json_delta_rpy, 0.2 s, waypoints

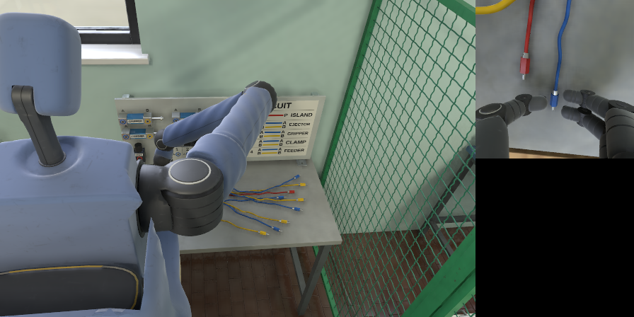R 651 -80 26, -2 13 -99, -99 -10 1, 23, tips 0 -23 159, 15 22 160, -15 22 160. Base. Camera -428 -253 1289, 73 -11 -68, -11 -99 5

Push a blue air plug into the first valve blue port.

{"arm": {"position": {"x": -0.7, "y": -0.1, "z": -14.4}, "rotation": {"roll": 0.0, "pitch": -0.1, "yaw": -0.1}, "thumb": {"thumb_x": 0.0, "thumb_y": -0.5, "thumb_z": -0.6}, "index": {"index_x": 0.0, "index_y": 0.3, "index_z": -0.2}, "middle": {"middle_x": 0.0, "middle_y": -0.3, "middle_z": 0.1}}}
